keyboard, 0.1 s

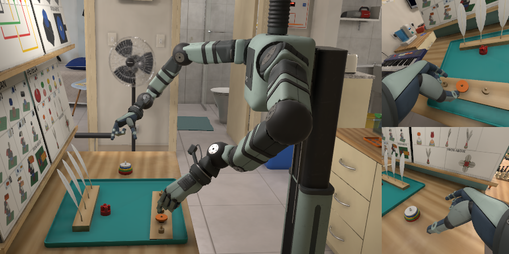R -245 461 1477, 15 71 -69, -98 1 -21, 52, tips 13 -5 105, 13 84 105, 5 37 62, -8 34 55. L -42 494 969, -32 89 32, 70 0 71, 27, tips 13 -12 105, 12 -67 106, 6 -36 62, -8 -34 56. Base. Camera 1364, 1 27 96, 100 -4 0

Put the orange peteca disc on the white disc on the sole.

L> a4 f7 w4
